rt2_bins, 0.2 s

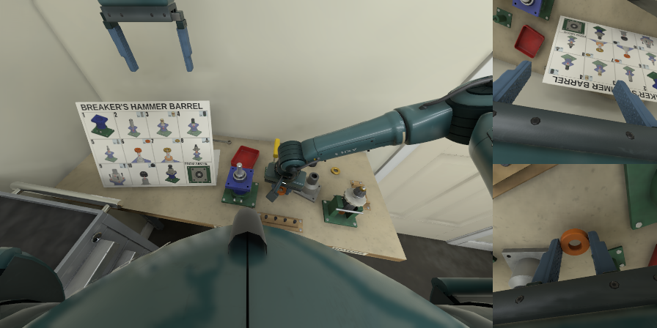R 415 -118 43, 17 -6 -98, 33 94 0, 36. L 499 184 407, 0 0 -100, 0 100 0, 110. Base. Head 0 50. Camera 107 0 544, 64 0 -77, 0 -100 0

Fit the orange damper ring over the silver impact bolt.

0 129 132 162 128 128 128 193 128 128 128 128 128 128 0 128 128 128 128 128
